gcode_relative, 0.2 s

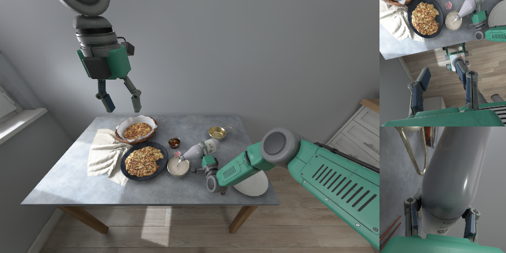R 635 -66 86, 97 26 -1, 3 -4 100, 70. L 427 170 488, 0 0 -100, 0 -100 0, 56. Base. Head 0 40. Camera 130 1 675, 76 0 -65, 0 -100 0

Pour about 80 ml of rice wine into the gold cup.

T1 G91 G1 X0.0 Y0.0 Z0.0 A0.0 B0.0 C0.0 S65.1
